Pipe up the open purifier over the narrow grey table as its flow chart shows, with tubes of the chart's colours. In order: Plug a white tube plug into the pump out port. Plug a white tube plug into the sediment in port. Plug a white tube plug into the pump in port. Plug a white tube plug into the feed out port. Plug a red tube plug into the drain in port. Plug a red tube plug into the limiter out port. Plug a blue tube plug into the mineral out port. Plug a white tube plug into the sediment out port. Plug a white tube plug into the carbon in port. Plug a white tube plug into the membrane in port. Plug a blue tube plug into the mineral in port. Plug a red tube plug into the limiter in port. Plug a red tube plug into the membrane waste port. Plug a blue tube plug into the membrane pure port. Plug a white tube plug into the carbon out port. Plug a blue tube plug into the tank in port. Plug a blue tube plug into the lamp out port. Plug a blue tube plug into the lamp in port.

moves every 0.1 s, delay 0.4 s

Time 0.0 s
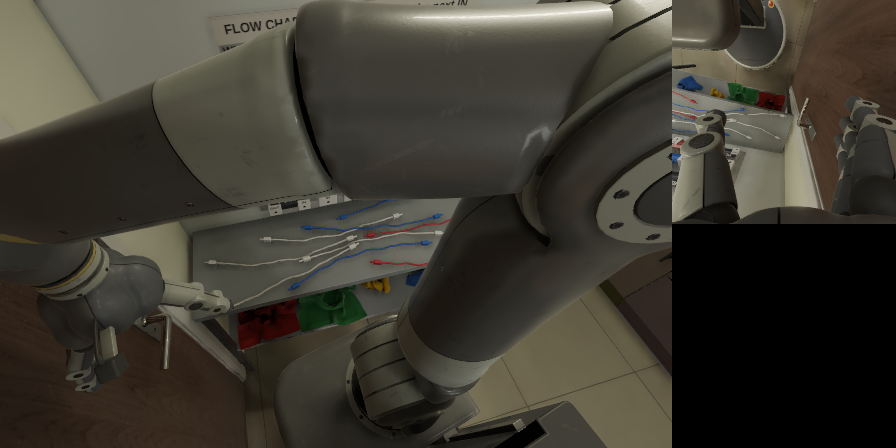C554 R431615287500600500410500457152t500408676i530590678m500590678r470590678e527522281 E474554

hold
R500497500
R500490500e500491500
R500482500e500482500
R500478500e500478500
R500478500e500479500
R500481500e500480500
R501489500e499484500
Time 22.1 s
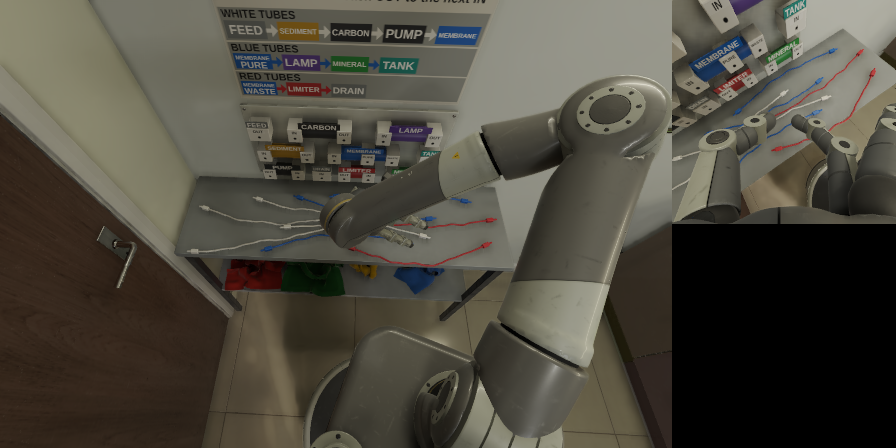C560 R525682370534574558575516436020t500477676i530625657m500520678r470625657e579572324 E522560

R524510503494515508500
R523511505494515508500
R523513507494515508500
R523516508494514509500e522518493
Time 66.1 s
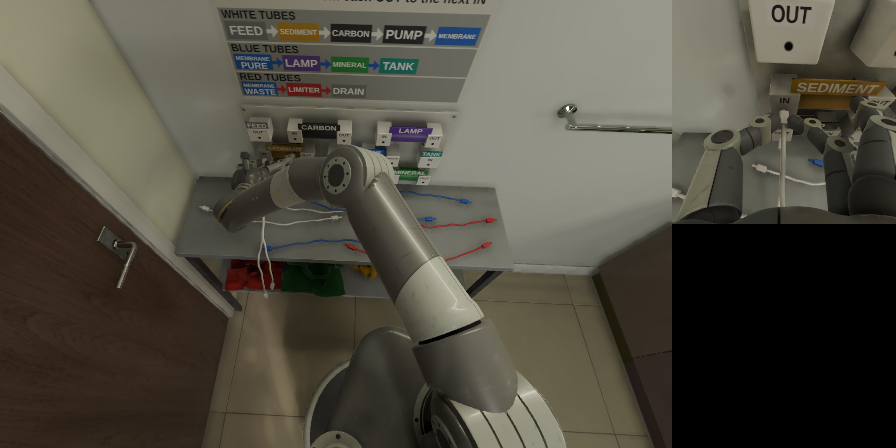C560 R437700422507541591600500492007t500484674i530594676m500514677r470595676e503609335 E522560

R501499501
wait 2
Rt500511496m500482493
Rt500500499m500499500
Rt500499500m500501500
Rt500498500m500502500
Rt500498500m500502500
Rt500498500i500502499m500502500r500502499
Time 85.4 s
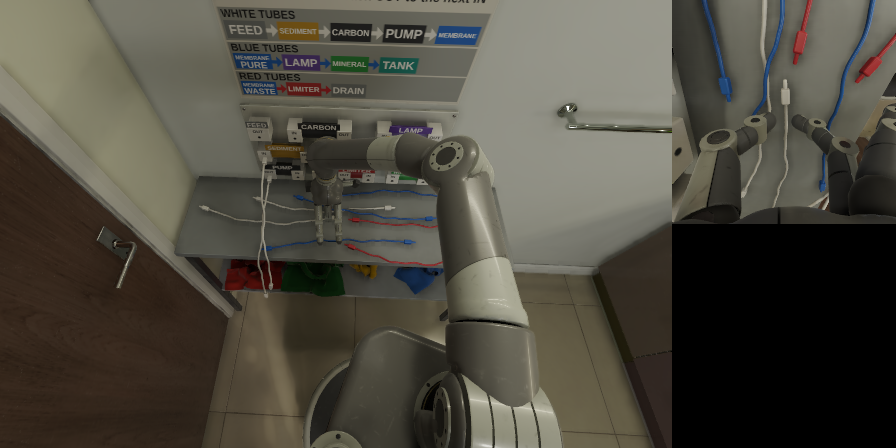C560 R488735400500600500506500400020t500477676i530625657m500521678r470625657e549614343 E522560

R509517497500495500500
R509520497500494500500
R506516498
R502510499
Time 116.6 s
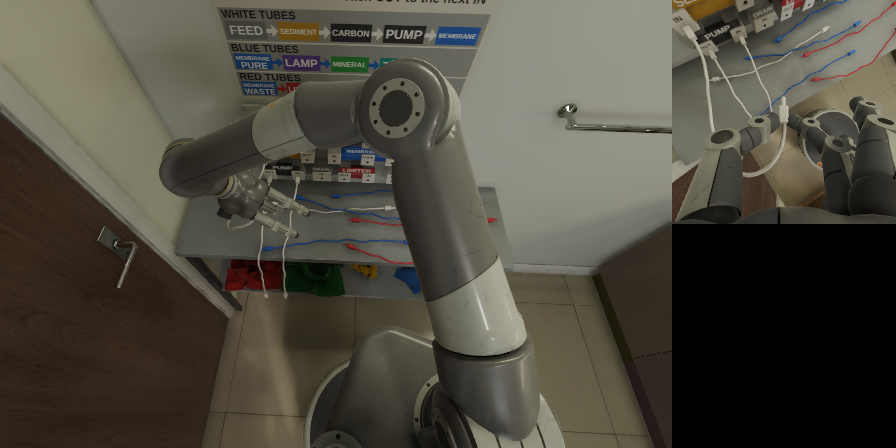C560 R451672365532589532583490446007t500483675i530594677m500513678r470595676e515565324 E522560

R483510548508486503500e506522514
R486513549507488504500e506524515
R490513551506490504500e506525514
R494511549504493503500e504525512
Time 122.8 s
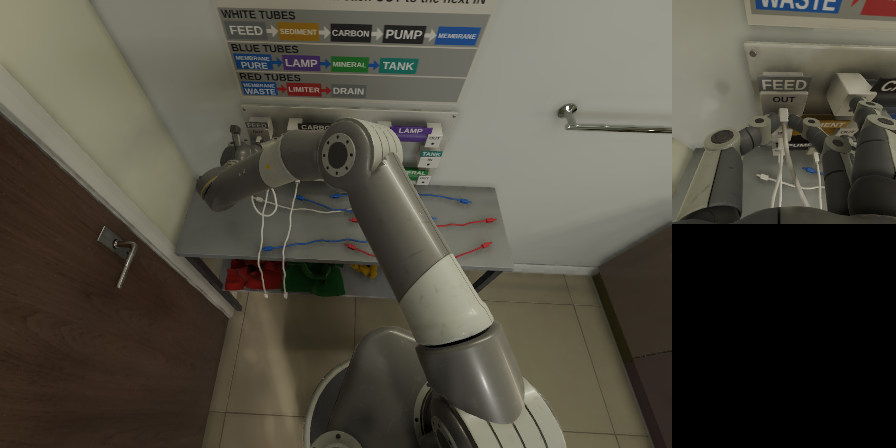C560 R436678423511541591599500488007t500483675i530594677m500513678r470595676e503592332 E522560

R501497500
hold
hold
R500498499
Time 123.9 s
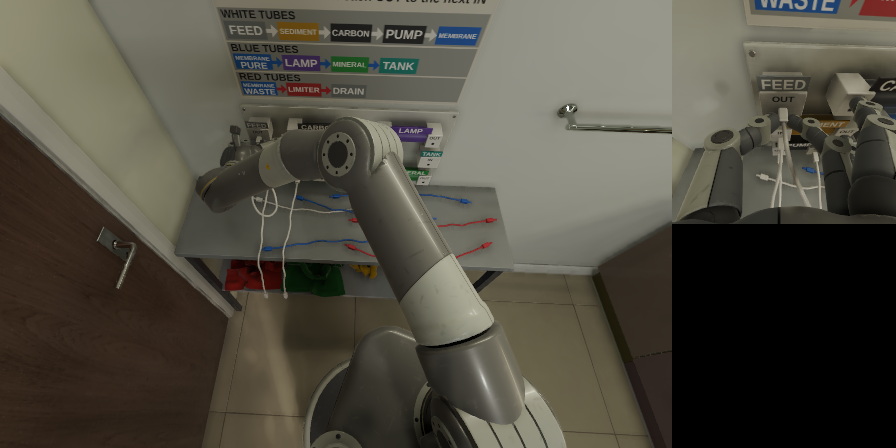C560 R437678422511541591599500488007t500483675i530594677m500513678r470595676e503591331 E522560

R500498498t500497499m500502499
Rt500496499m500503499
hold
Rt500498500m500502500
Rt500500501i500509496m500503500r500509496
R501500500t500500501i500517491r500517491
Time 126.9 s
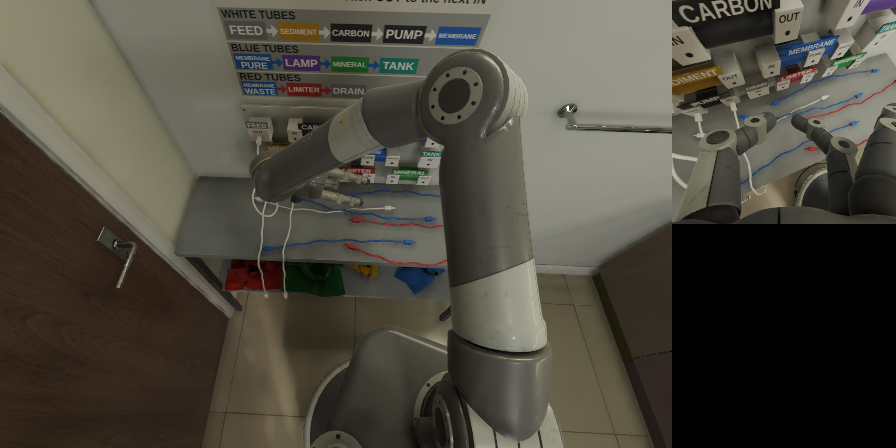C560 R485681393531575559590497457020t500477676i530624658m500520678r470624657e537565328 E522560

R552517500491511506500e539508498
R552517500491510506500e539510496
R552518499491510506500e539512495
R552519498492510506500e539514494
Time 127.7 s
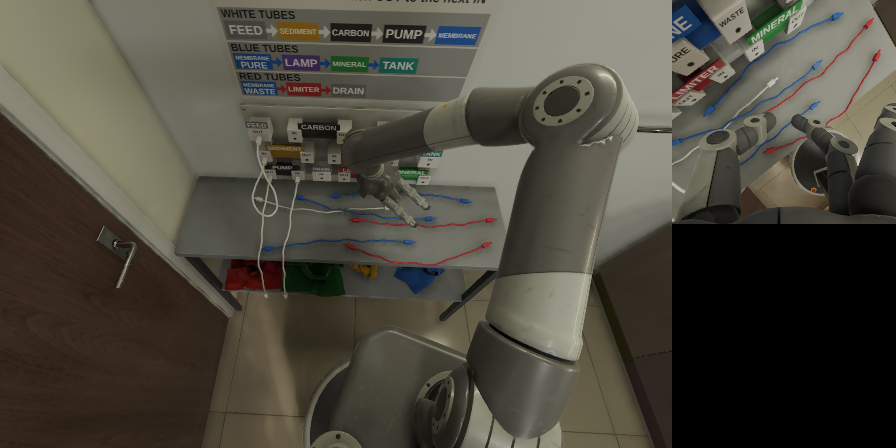C560 R531697390531592523573492432020t500477676i530624658m500520678r470624657e570570327 E522560

R551521491496508507500
R550521490497508506500
R549522490498508506500e533519482
R548522488498508506500e533521480
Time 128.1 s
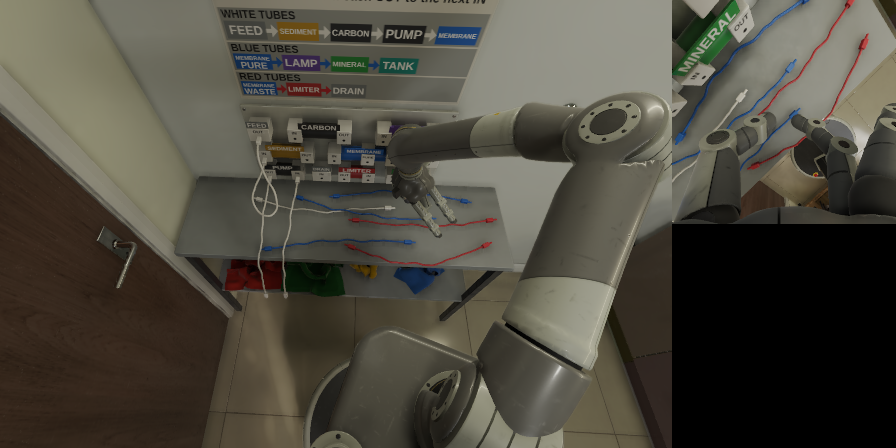C560 R556707388523597508561492421020t500477676i530624658m500520678r470624657e587577322 E522560

R549522486499507505500e532521478
R549522486500506505500
R547522485500506505500
R547523484501507505500
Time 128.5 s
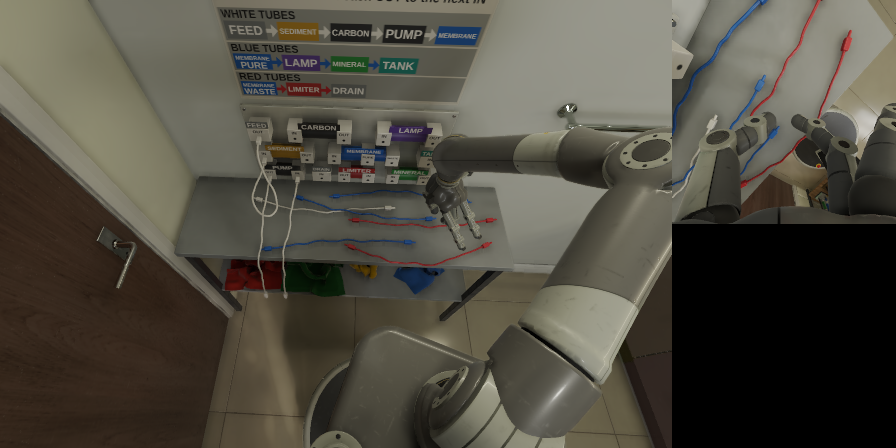C560 R579717384514599501552494415020t500477676i530624658m500520678r470624657e603585315 E522560

R542521484501506504500
R533516487501504503500
R522511491501503502500
R513506495
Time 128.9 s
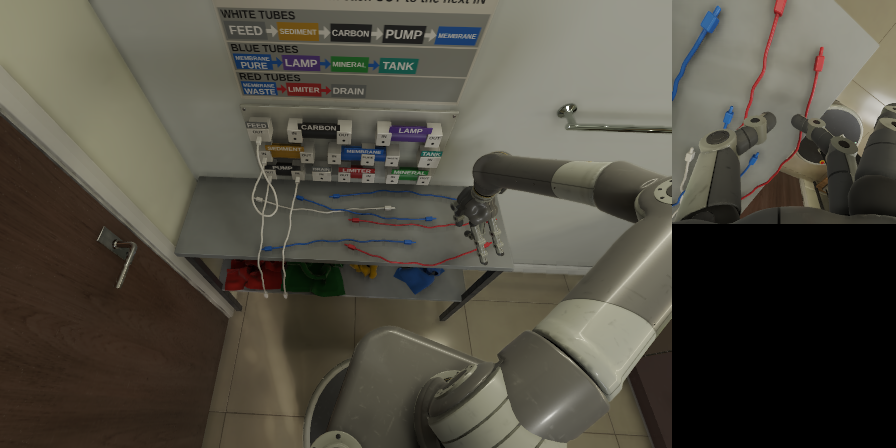C560 R597726378506600499544496410020t500477676i530624658m500520678r470624657e616595305 E522560

R506503498
hold
R501500500
hold
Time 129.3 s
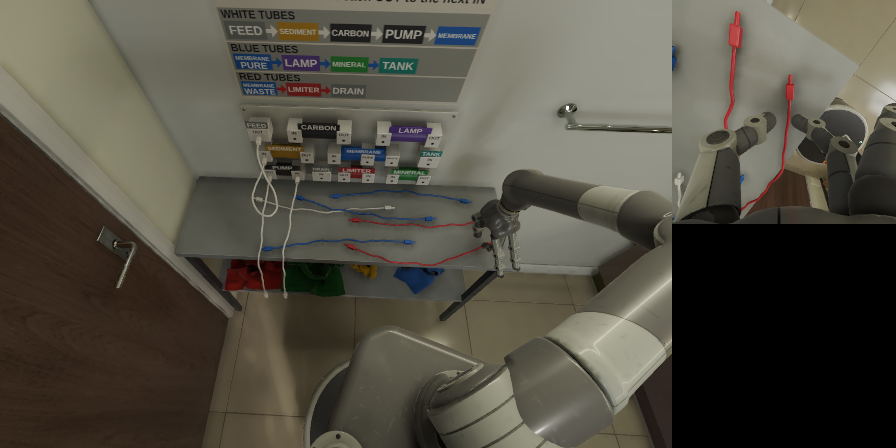C560 R615734372500600500537500407020t500477676i530624658m500520678r470624657e623602297 E522560

hold
hold
R505510502500498500500e502513500
R510520503500496500500e503523500
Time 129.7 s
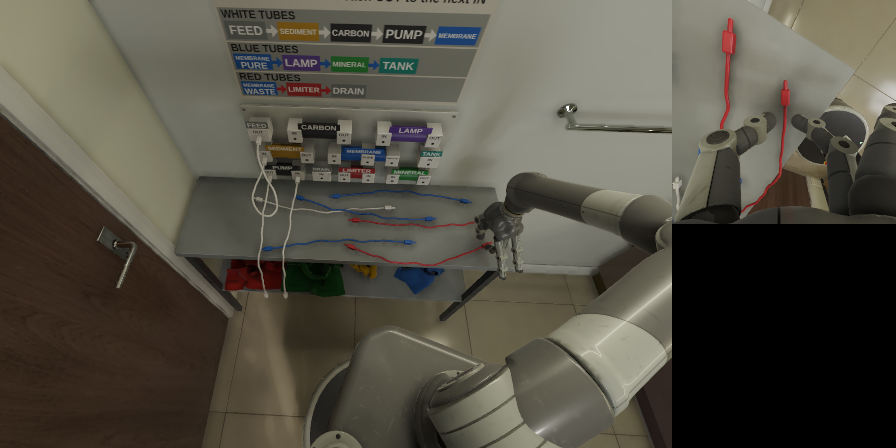C560 R617735371500600500536500407020t500477676i530624658m500520678r470624657e624602296 E522560

R509521502500496500500
R505516501
R501511500
R500507500t500504500m500495500
hold
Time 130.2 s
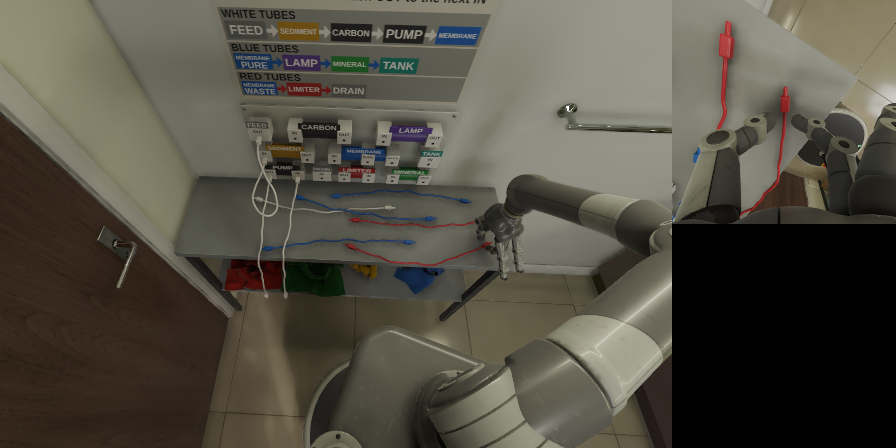C560 R619739372500600500539500408020t500477676i530624658m500520678r470624657e625607296 E522560

R500507499500500499500
R500507499500500498500t500504500m500495500
R501506498500500498500m500495500
R501506498500500497500t500504500m500495500
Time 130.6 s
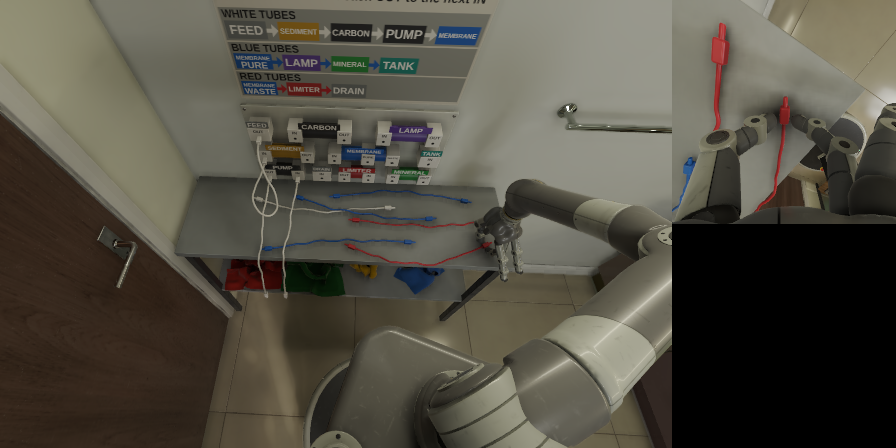C560 R620743373500600500541500409019t500478675i530624658m500520678r470624657e625611297 E522560

R501506498500500496500t500501500m500498499
R500505498498500492500t500504499i500499501m500494498r500497503
R500504498496500488500t500506498i500494505m500490496r500494505
R499503499496500485500t500507498i500490508m500489496r500493506
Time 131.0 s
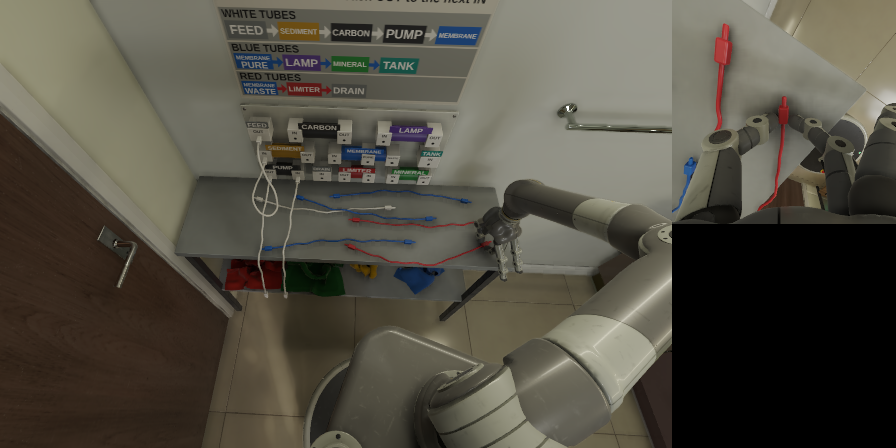C560 R620743373502600502541501409012t500480676i530624658m500515678r470624657e625610297 E522560

R499503498497499483500t500507498r500492506
R499503497499498482500i500492506r500492506
R499503497501498482500i500492505r500492506
R499504498502498482500i500492505m500489495r500492505e473498526
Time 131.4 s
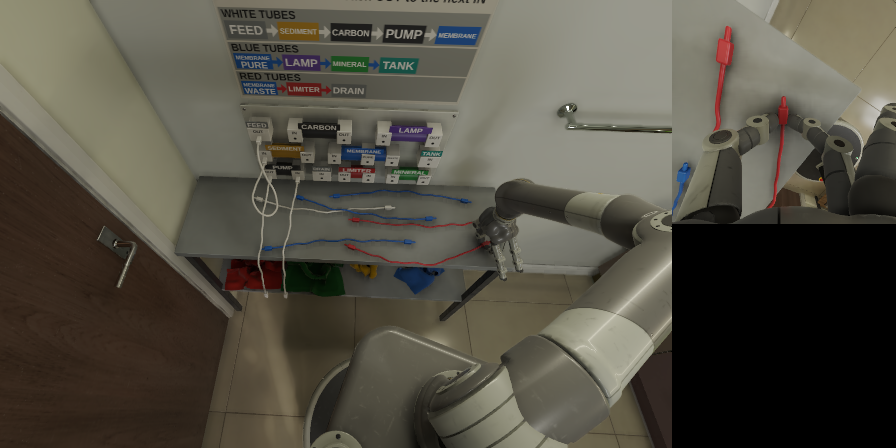C560 R620743373510600501541497409010t500481675i530624658m500514678r470623658e620606303 E522560

R498504498503497482500i500492505r500492505
R498504498503497482500i500492505r500492505
R498504498503497482500i500492505r500492505
R498505499503497483500i500494503r500492504
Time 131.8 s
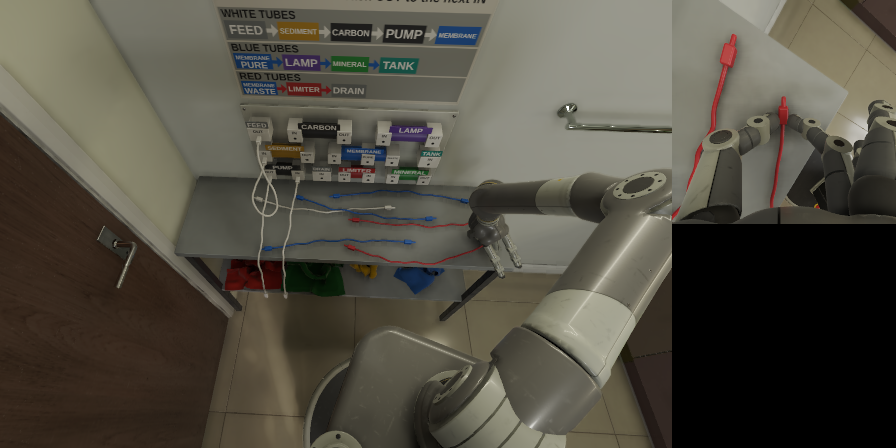C560 R619743372536593501541486410009t500482675i530612667m500514678r470613666e609599314 E522560

R498505499503497483500t500505499m500488495r500493503
R499505498503496483500
R499505498503496483500t500504499i500498501r500496502
R499506498505496484500e475527515
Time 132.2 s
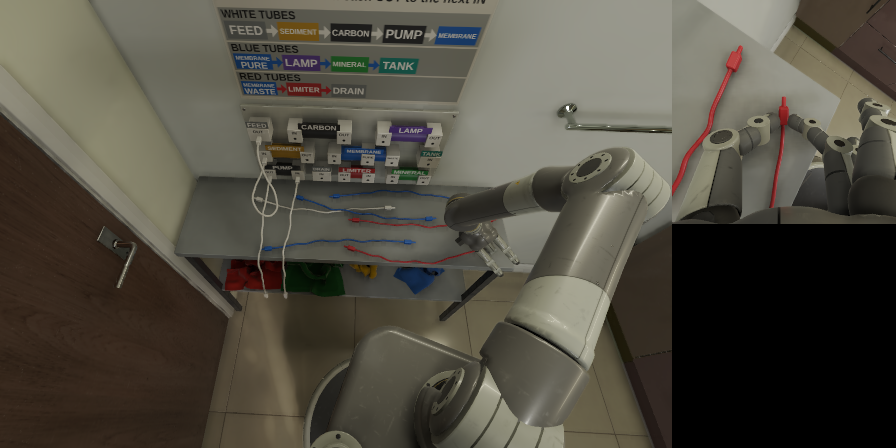C560 R619743372559581509540480411008t500483675i530602673m500514678r470603672e598600324 E522560

R499506499507496485500i500497501
R500507498508496485500
R500507499508497486500
R500505499505498492500
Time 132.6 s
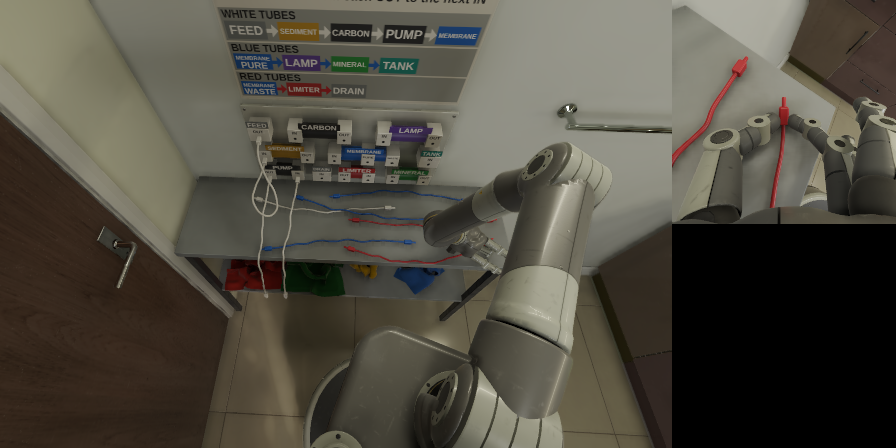C560 R618743372574566516540476412008t500483675i530598675m500515678r470597675e585607333 E522560

hold
R501503500500500500500
R500503500
R500501499t500506498i500501499m500483493r500502499
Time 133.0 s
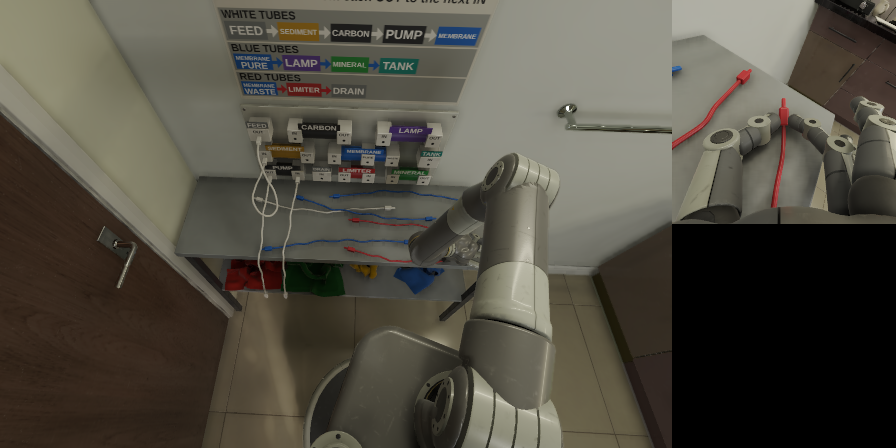C560 R618744372585545527540477411008t500483674i530595676m500515678r470594676e575619337 E522560

R500492499500501502500t500513495i500504498m500473487r500505498
R500479500500501505500t500519491i500503499m500465480r500504498
R498462501500502508500t500520491i500501500r500501500e516451492
R494450500500502509500i500498501m500466481r500498501e517439487
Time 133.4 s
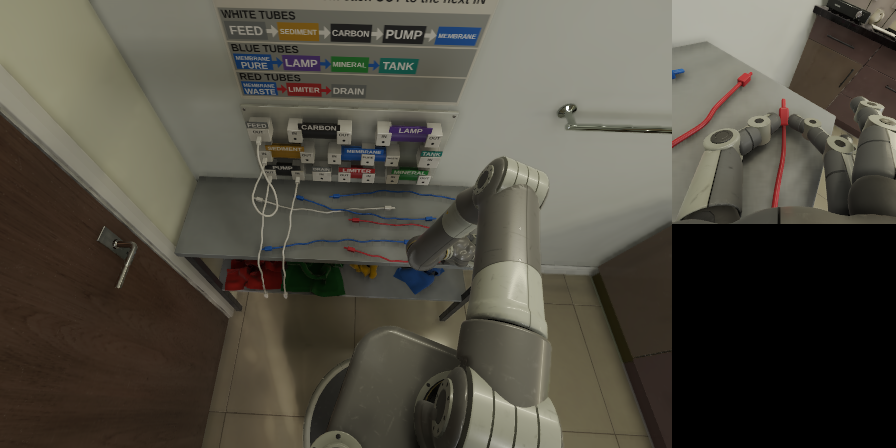C560 R618745372587540529540478411008t500483674i530595676m500515678r470594677e574621338 E522560

R488447501501502506500t500520491i500497501r500497501e505441488
R481449501501502503500e494449490
R476451501502502501500e487455491
R474452501503502499500e482459492
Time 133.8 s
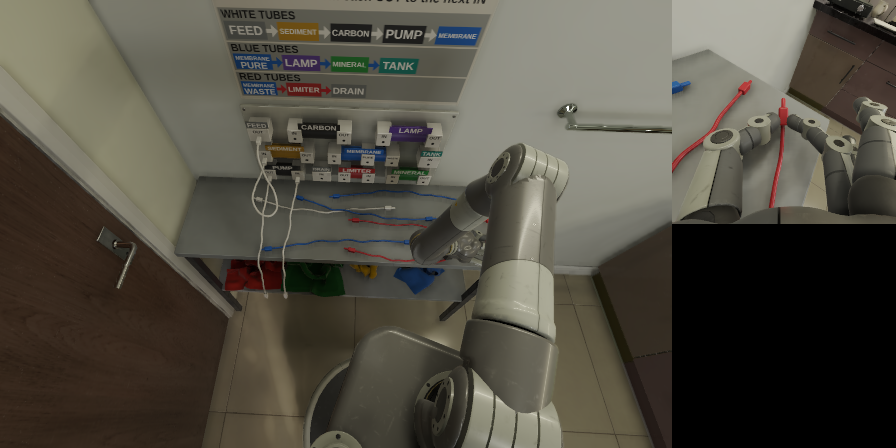C560 R618738371585544528540480411007t500483675i530598675m500513677r470598675e577608336 E522560

R473452501503502498500e479462492
R472453501503502498500e478463490
R472453501e478464488
R473453501503502498500e478465486
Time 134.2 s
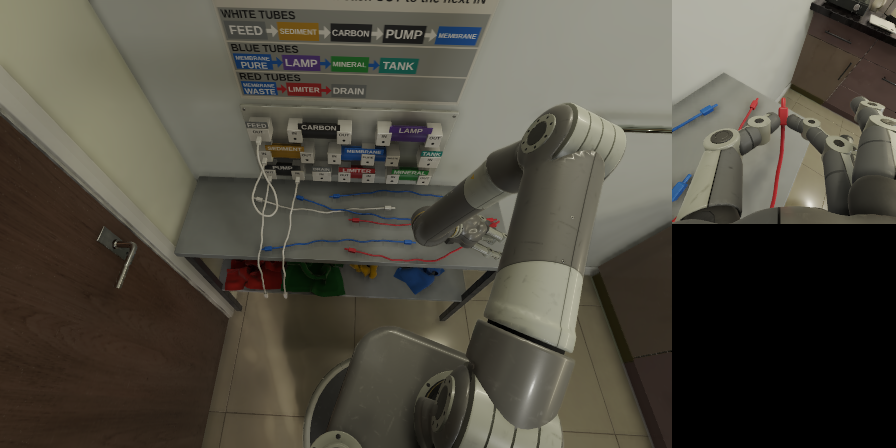C560 R610713372582551527539485409007t500483675i530595676m500513677r470595676e577584331 E522560

R473453501503502498500e477467484
R472453501503502498500e478468482
R472452501503502498500e479469481
R472453501503502499500e479471479
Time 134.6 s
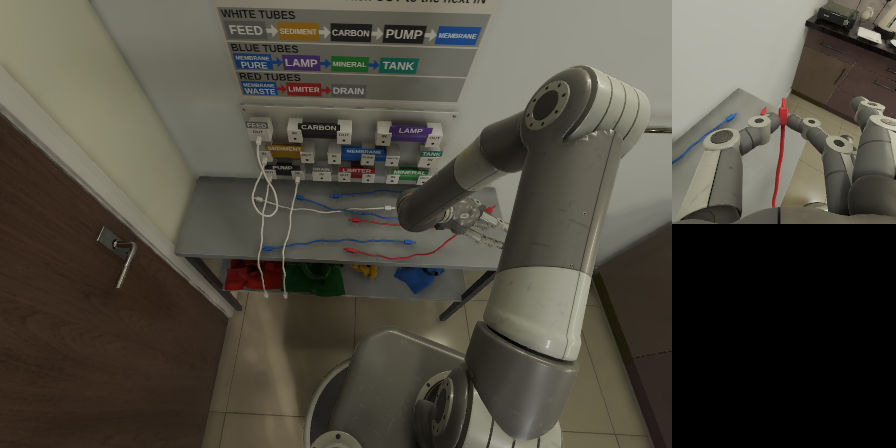C560 R598692372583549528538488408007t500483675i530595676m500513677r470595676e568568326 E522560

R472454501503502499500e479473478
R471454500502501498500e480476478
R468456498502501498500e480478478
R466458495502501499500e481479477
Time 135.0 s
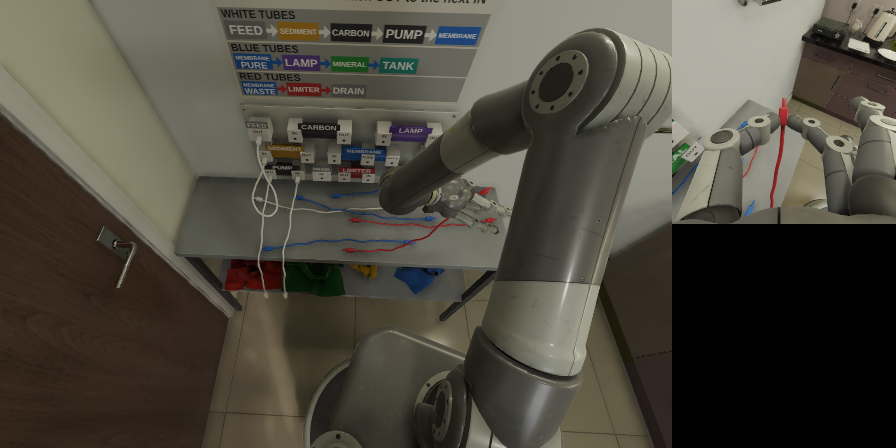C560 R587673372584546528536492407007t500483675i530595676m500513677r470595676e559553318 E522560

R463461492501499499500
R461465489501498499500
R459469486500498500500
R458472483499498500500
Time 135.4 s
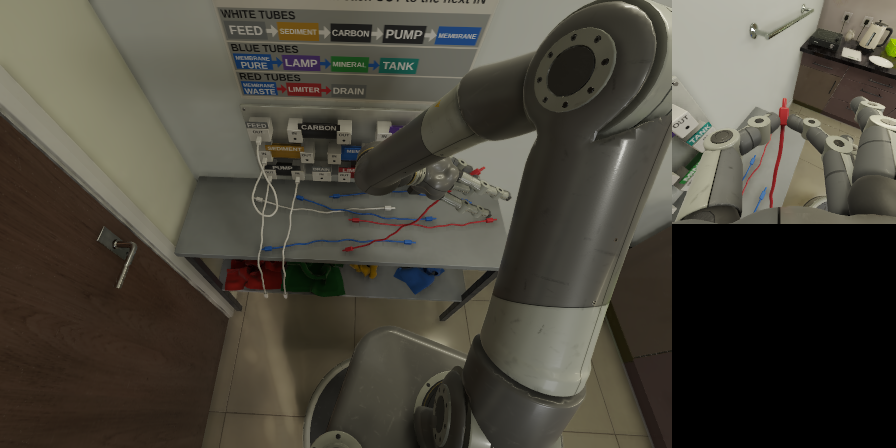C560 R574653372586543529534495406007t500483675i530595676m500513677r470595676e550541307 E522560

R456477481499496500500
R454480479499495501500e487492483
R454481478498496501500
R455483478498496501500
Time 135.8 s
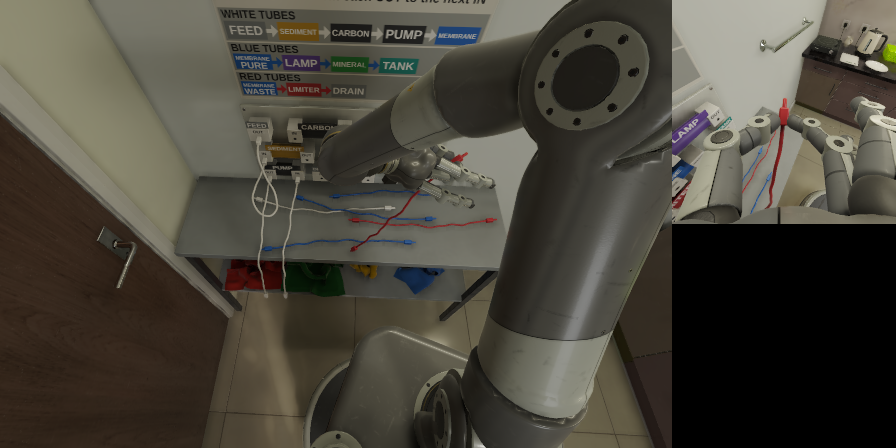C560 R555635367585542532537496407007t500483675i530595676m500513677r470595676e541533296 E522560

R453487479498494501500
R451491480497493502500
R451501484496490503500
R453512490496487504500
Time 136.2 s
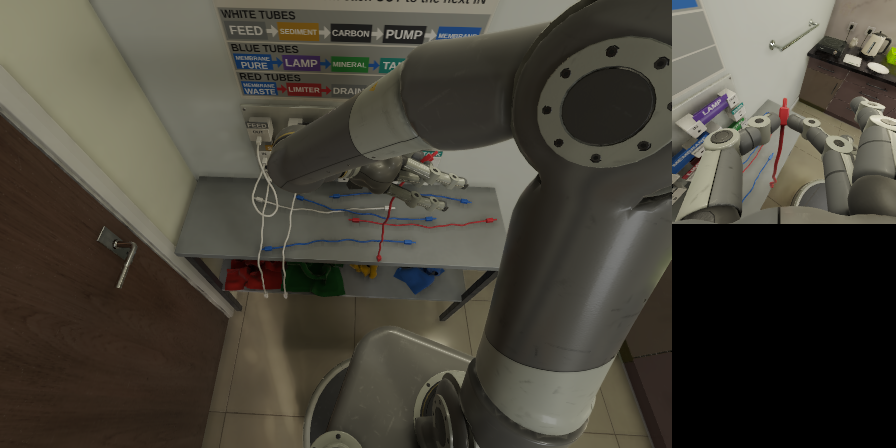C560 R535625358582544537543495410007t500483675i530595676m500513677r470595676e535528287 E522560

R459524497495485506500e496507514
R465534504494484507500
R474542510493484507500
R479546514493484507500
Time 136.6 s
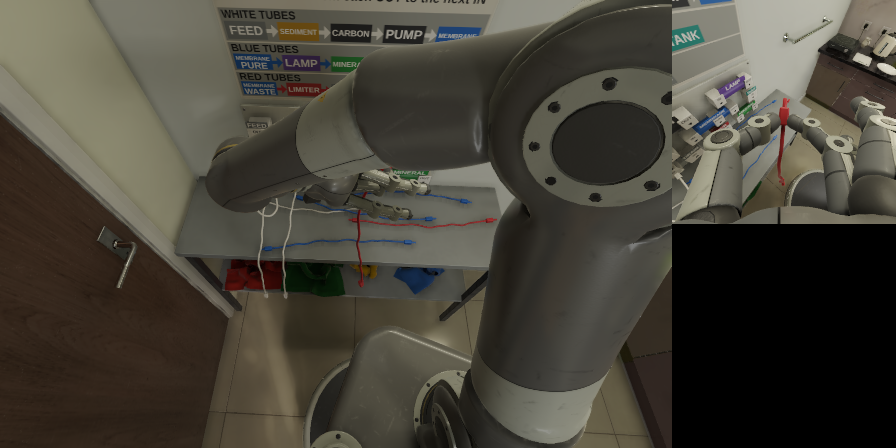C560 R513622350576548544554493416007t500483675i530595676m500513678r470595676e529527283 E522560

R483548517494484506500e508519533
R486548519494485506500e509523537
R488548522494486505500e509526537
R489548524495487505500e509529537
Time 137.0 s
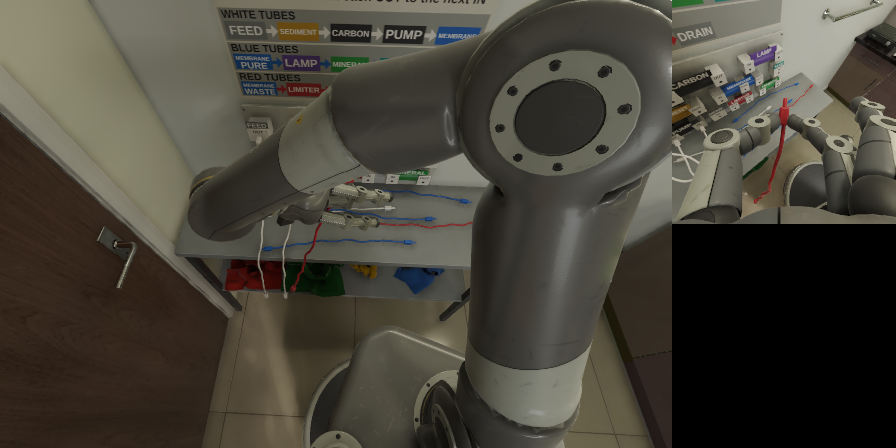C560 R497636351559558556572492431007t500483675i530595676m500513678r470595676e527531291 E522560

R491548525496488505500e510532536
R493547527497489504500e511534534
R494547528498490504500e511537533
R495547529498491504500e512538531
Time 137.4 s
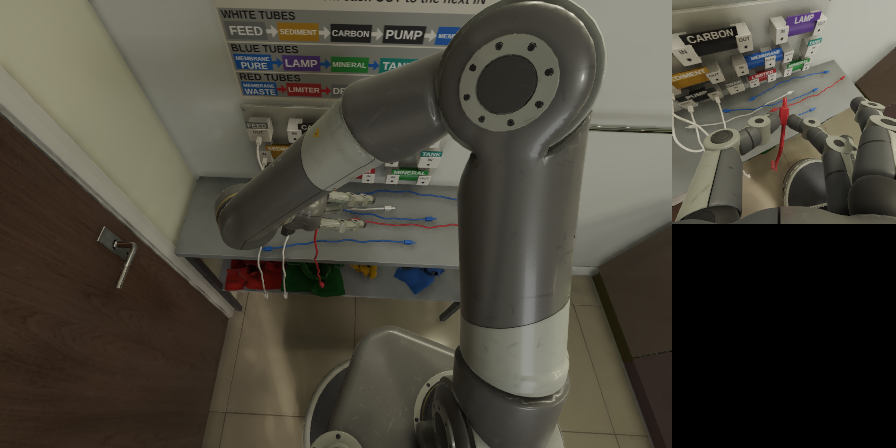C560 R490654358544566561585492447007t500483675i530595676m500513677r470595676e529541307 E522560

R496546530498491503500e513539528
R497546530498491503500e513541525
R498546530499492503500e513541523
R498545531499492503500e514542521
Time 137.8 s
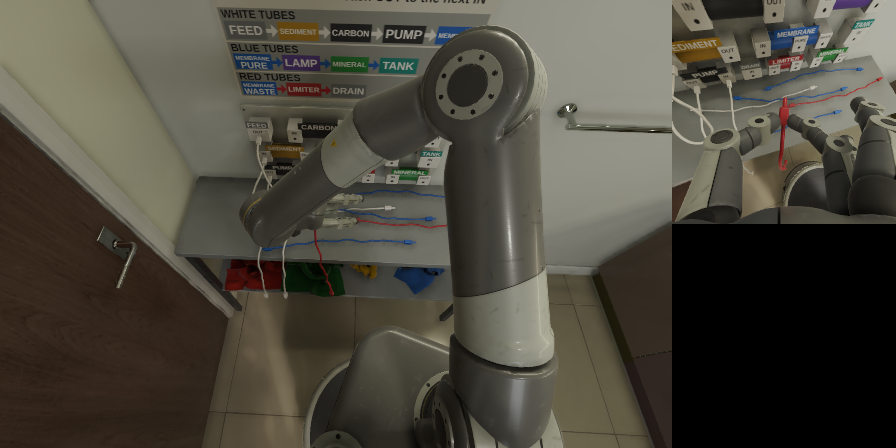C560 R485675369530572563593493463007t500483675i530595676m500513678r470595676e532557322 E522560

R498544533499492503500
R499542535499493503500
R500537539499494503500
R501530543499496502500
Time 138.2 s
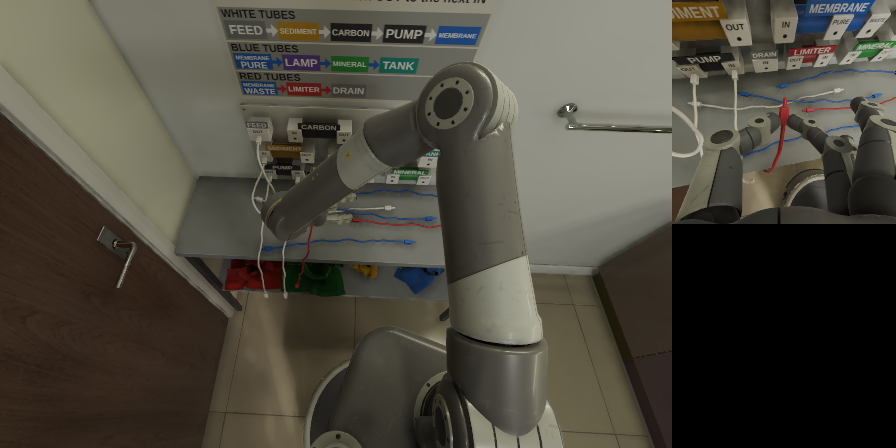C560 R482698384519575564597496476007t500483675i530595676m500513678r470595676e536574333 E522560

R503521539500497501500e506527506
R503512531i500499500m500465480e506520504
R503506521
R502503512
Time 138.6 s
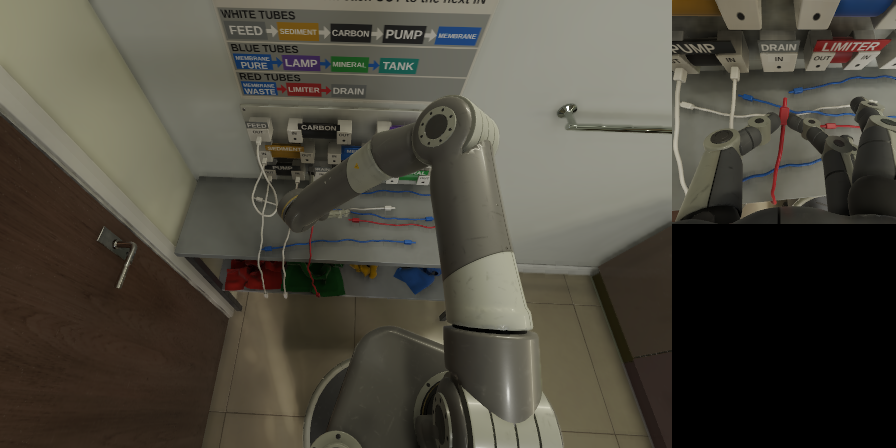C560 R481714397511576564599499485007t500483675i530595676m500513678r470595676e540591340 E522560

R501501505
R501500502
hold
hold
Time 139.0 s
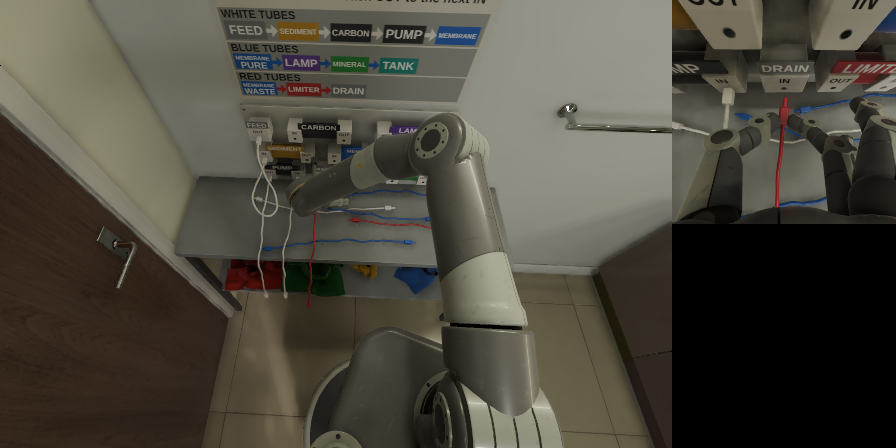C560 R481722413508577564599500488007t500483675i530594676m500513677r470595676e540600342 E522560

hold
hold
hold
hold
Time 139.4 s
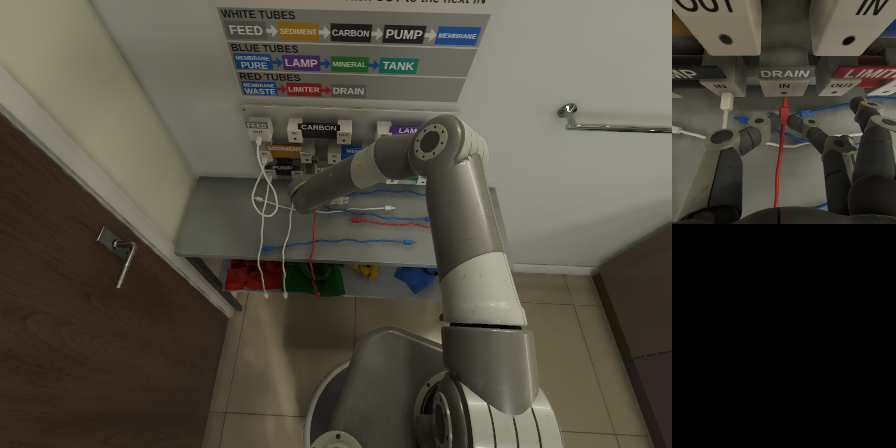C560 R481723415508576564599500488007t500483675i530594676m500513677r470595676e540601342 E522560

hold
hold
hold
hold
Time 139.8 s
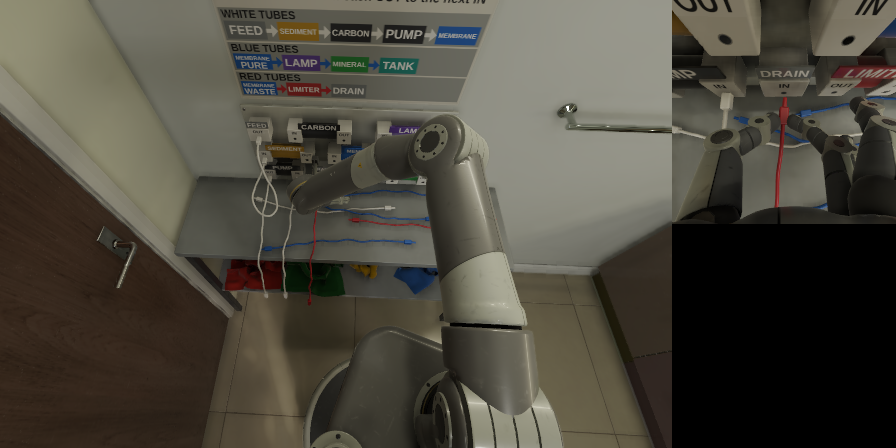C560 R481723415508576564599500488007t500483675i530594676m500513677r470595676e540601342 E522560

hold
hold
hold
hold
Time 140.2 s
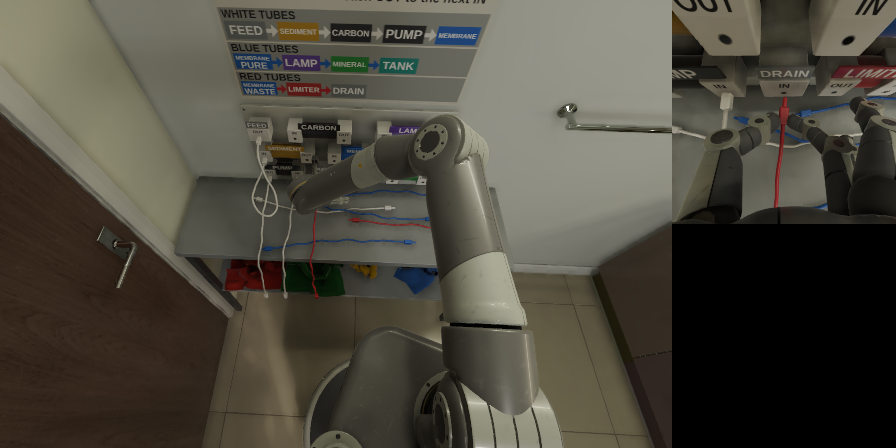C560 R481723415508576564599500488007t500483675i530594676m500513677r470595676e541601342 E522560

hold
hold
hold
hold
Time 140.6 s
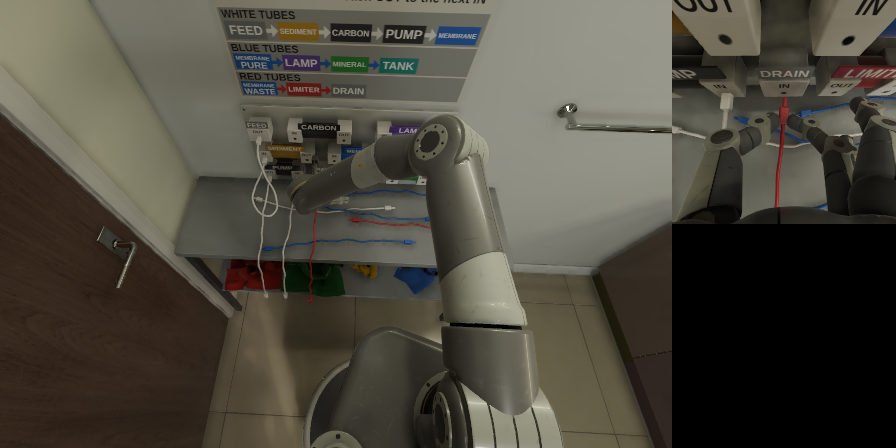C560 R481723415508576564599500488007t500483675i530594676m500513677r470595676e540601342 E522560

hold
hold
hold
hold
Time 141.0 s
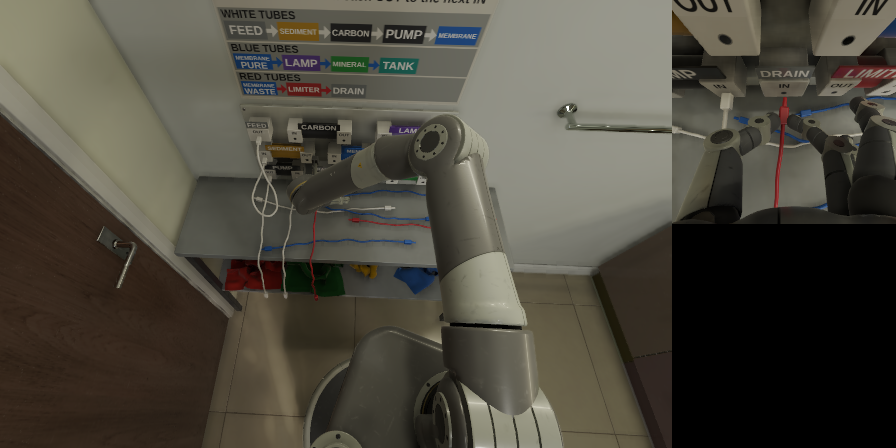C560 R481723415508576564599500488007t500483675i530594676m500513677r470595676e540601342 E522560

hold
hold
hold
hold
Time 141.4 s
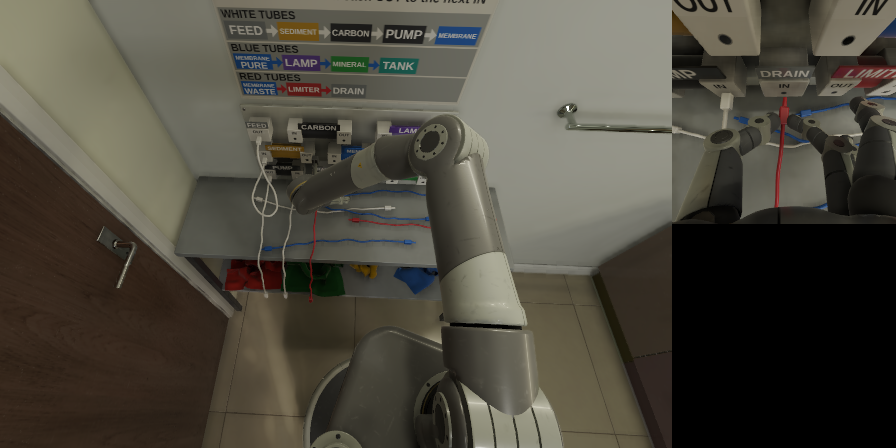C560 R481723415508576564599500488007t500483675i530594676m500513677r470595676e540601342 E522560

hold
hold
hold
hold
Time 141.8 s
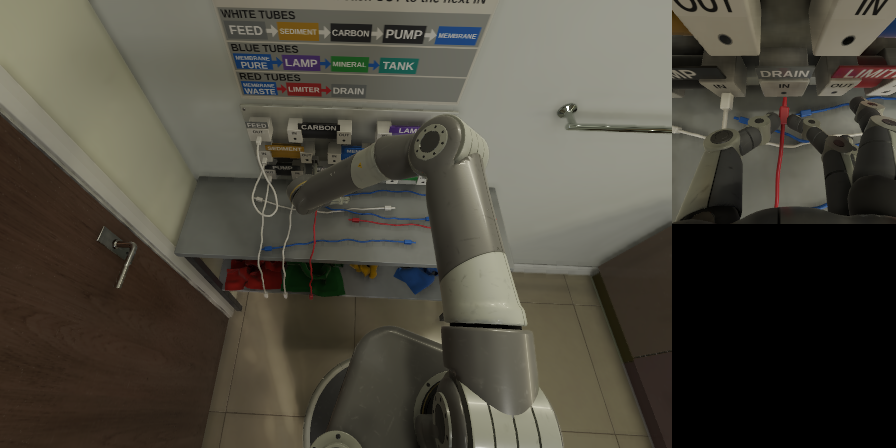C560 R481723415508576564599500488007t500483675i530594676m500513677r470595676e540601342 E522560

hold
R500500503496501501500
R499501506493501501500
R499500506494501500500
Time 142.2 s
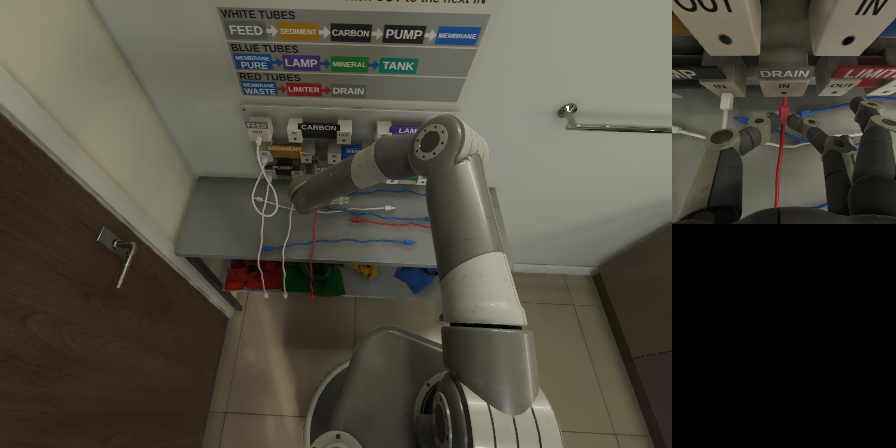C560 R481723415508576564599500488007t500483675i530594676m500513677r470595676e540601342 E522560

R500500504
R501499505500500500500
R501500505
hold
